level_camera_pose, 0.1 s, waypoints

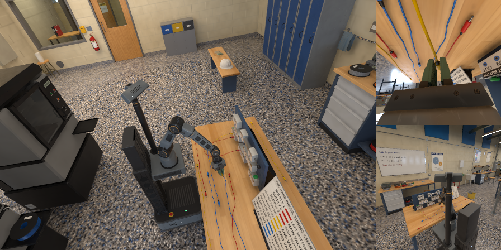R 66 1223 827, 17 92 -37, 91 0 41, 12. Base. Camera 1327, -10 65 75, 99 15 0
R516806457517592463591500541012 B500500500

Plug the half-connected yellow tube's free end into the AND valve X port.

R520799468521592467584499554000
